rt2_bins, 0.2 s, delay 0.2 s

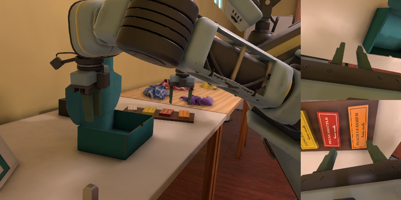R 434 -402 866, 1 -1 -100, -95 -31 -1, 74. L 539 229 939, -1 -13 -99, 0 -99 13, 30. Base. Camera 197 850 1135, 28 -94 -21, -95 -30 6

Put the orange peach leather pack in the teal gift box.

0 127 126 128 128 128 127 83 128 128 128 128 128 128 186 128 128 128
